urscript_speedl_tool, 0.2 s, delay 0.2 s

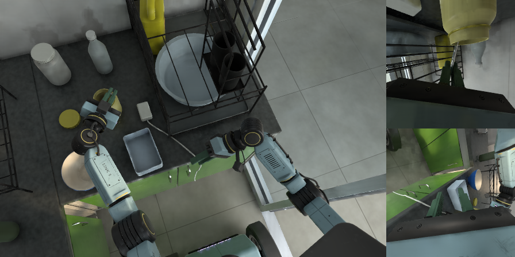R 71 933 213, -74 60 -30, -59 -80 -15, 36. L -222 893 435, 22 32 92, -89 -33 32, 5. Camera 1824, 6 94 33, 100 -6 0

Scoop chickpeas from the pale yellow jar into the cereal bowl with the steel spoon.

speedl(in_tool([0.000, 0.000, 0.000, 0.00, 0.00, 0.00]), a=5) # right
rq_move(172) # right
speedl(in_tool([-0.055, -0.038, -0.021, -0.23, -0.01, 0.64]), a=5) # left
rq_move(255) # left
